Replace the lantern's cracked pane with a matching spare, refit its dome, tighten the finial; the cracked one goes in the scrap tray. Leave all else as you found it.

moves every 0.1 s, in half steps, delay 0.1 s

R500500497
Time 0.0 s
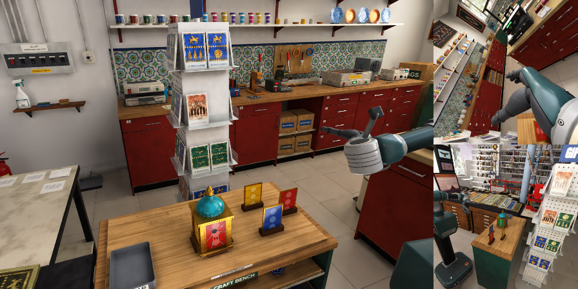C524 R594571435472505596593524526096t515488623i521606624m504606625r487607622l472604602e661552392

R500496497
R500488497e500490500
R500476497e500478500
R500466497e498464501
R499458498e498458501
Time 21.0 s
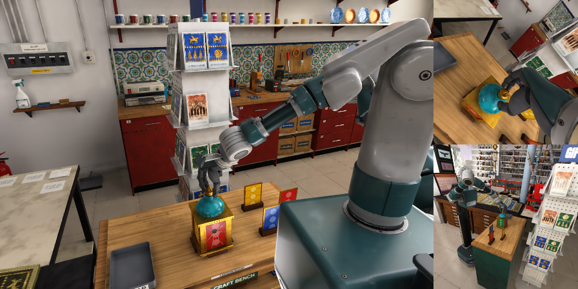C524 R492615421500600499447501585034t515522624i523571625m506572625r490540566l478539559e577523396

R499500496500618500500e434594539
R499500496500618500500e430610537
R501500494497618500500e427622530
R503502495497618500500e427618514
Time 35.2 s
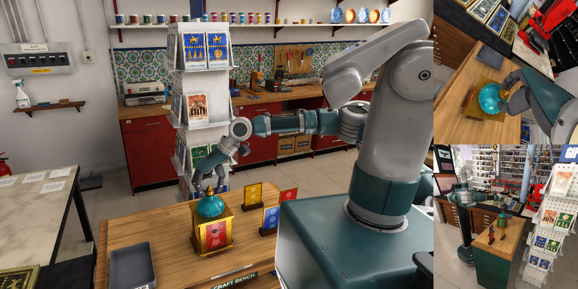C524 R492614421501600500401501488035t514522624i524572626m506572626r490539562l479539557e595554414

R498500497501576502500
R496500495500574500500r500501501e440386430
R498498497500572500500r500501501
R499498498500578500500r500501501e437440445
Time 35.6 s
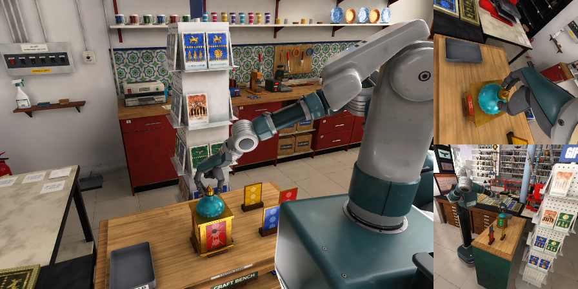C524 R492614421500600500408500540035t515522624i524572626m506572626r490539564l478539559e588530403

R500500497498588501500r500500501e455488482
R499500498500596503500r500500501e461526512
R499500498501606502500e454552529
R499500498500614500500e442574536
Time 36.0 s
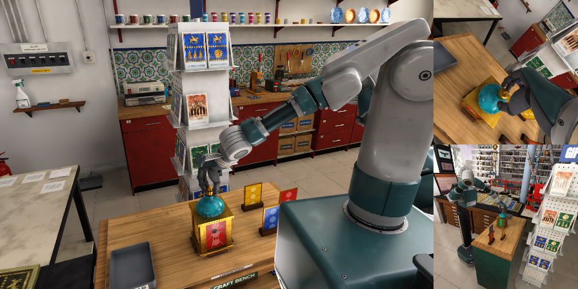C524 R492614421500600500447500585035t515522624i524572626m506572626r490540566l478539559e578524397

R498500497500616500500e433594537
R499502496498616501500e428610534
R501502494498618501500e427622527
R503504495497618500500e422608508
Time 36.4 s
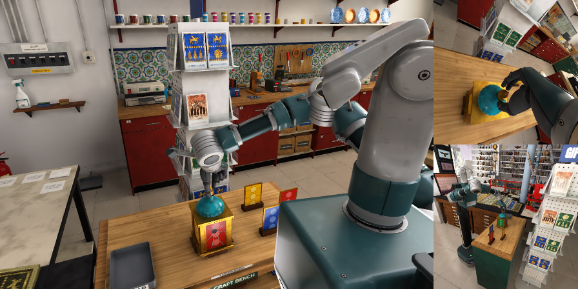C524 R492614421499600501524499597035t515522624i524572626m506572626r490540566l479539559e566541403

R503504495496618498500
R503502495499610498500e428526467
R502500496500572500500
Re482492486
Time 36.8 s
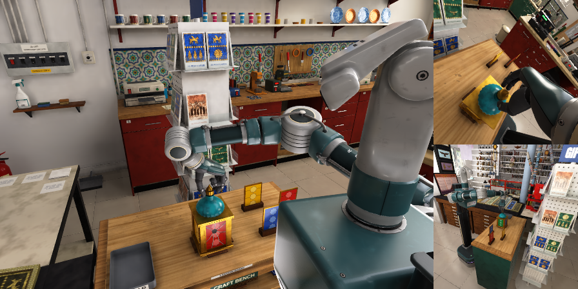C524 R492615421500600500587500549035t515522624i524572626m506572626r490540566l479539559e551556402

hold
hold
Rt500503500i500496500m500497500
Rt500505500i500494500m500494500
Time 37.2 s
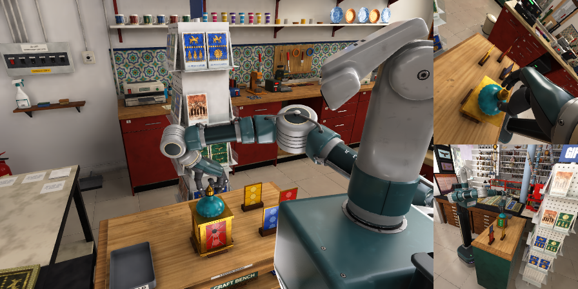C524 R492614421500600500593500538035t515522624i524572626m506572626r490540566l479539559e549555400

Rt500505500i500494500
Rt500505500i500493500m500494500
Rt500499500i500494500m500494500
Ri500493500m500494500
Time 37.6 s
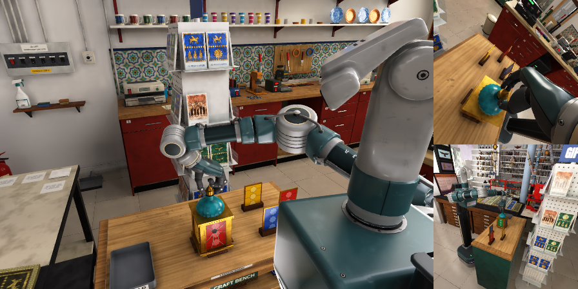C524 R492614421500600500592500538025t515526625i524565626m506566626r490540566l479539559e549555400

Rt500502499i499497499m500499499
R502500496t501512498i499495498m500497498r500500499l500500499
Rt502520495i498493497m500495497r500500497l500500497
Rt502523493i498490496m499492496l501500497
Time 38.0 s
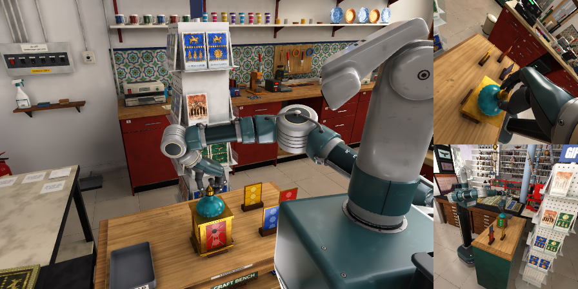C524 R492614421500600500592500538022t515525624i524562626m506563625r490540566l478539559e549555400

R502498499499498498500i498489496r500500497
R503498498499484498500t502521494i498488497m499491497r500500497l501501498
R503498498500464500500i498488496l501500498e521502514
R503498498501432502500i498487496r500500497l500500498
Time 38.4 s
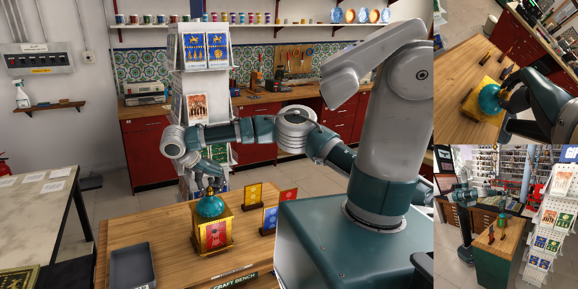C524 R492615421500600500591500542020t515528624i524563626m506562625r490540562l479540556e549555400

R502500499500402500500t501520494r500500497l500500498e564500536
R502498499500386500500
R500498497500384500500t500520494r500501497l500501498e590516544
R500498497500384500500
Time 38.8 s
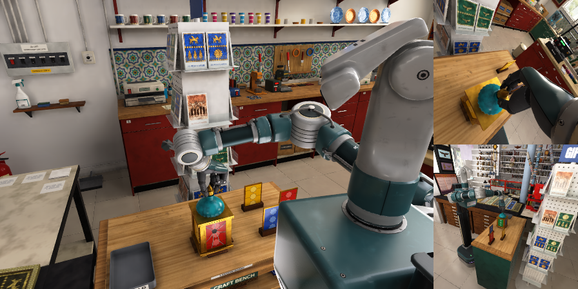C524 R492614421500600500550500587020t516528624i524563626m505561625r491540559l479540554e561554407

R500500497500384500500
R500498497500384500500r499501499l500501499
R500498497498386501500e601522522
R501500494498388501500
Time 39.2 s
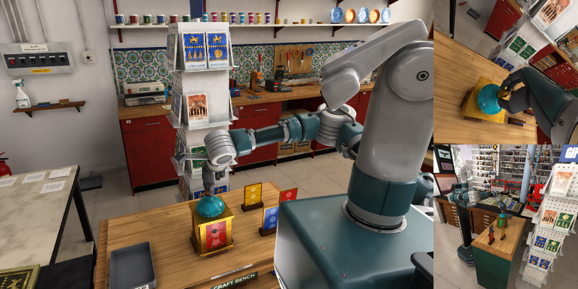C524 R492614421501600500471500596019t516528624i524563626m505562625r490541557l479541552e581557414

R501500494498392501500r500502499
R501500494500398500500
R499500496498406501500
R500500497497410500500
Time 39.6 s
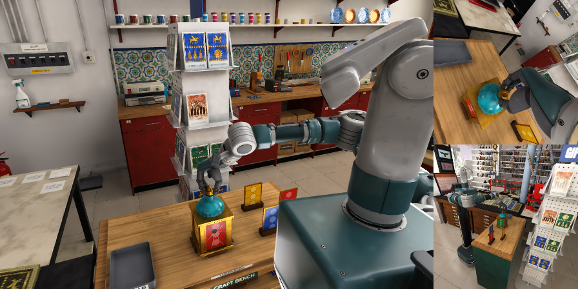C524 R492614421501600501413500549019t515529624i524564626m505563626r490543556l478542551e596564416

R502500496497410500500
R501500494497410500500e480542503
R501500494497406500500
R501500494499398498500
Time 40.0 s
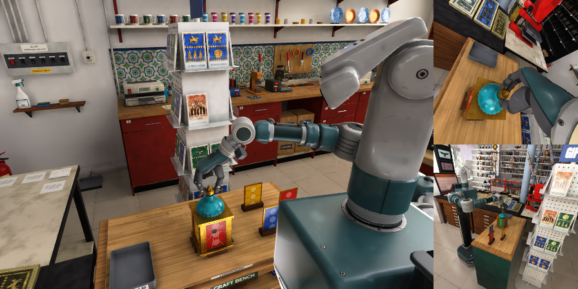C524 R492614421500600501401500487019t514529624i524564626m505563626r490543556l478542551e596573417

R501500494499390498500e407528494
R501500494498384497500
R501500494498382497500
R501500494498382497500
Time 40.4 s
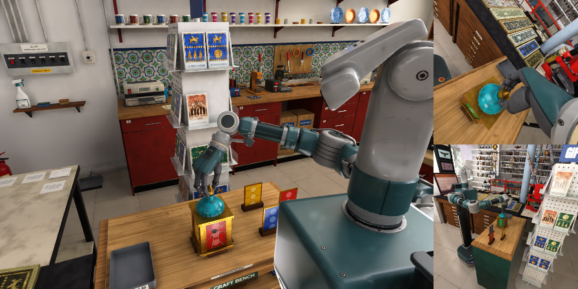C524 R491614421500600501436501423019t513529624i524563626m505563626r490543556l478542551e580578416

R502498496499408498500
R502498496499452498500
hold
hold
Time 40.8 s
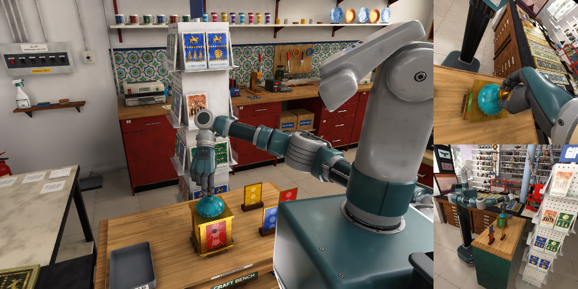C524 R491614421500600500493500400019t514528624i524562626m505562625r490543556l478542551e560576410

hold
R502500496500502500500t502510497i499494498m500496498
R502500496500506500500t501500500i500500501m500499500e508494501
R503500498500518500500t500499500i500501500m500501500e517492509
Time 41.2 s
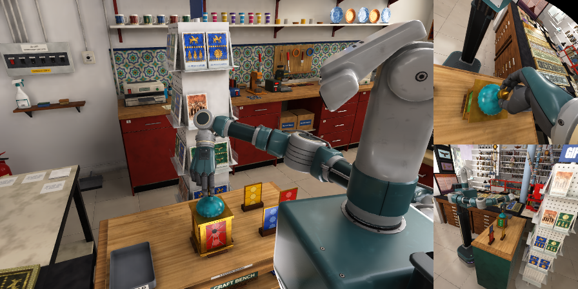C524 R491614421500600499493499400020t514527624i524562626m505562625r490543556l478542551e560576410

R502500499502536499500t500499500i500502500m500502500
R502500499502568499500t500499500i500503499m500503500
R502500499501598502500t501498500i500503500m500503500
R504498499500614503500t501494500i500508500m500507500r500499504l500499501
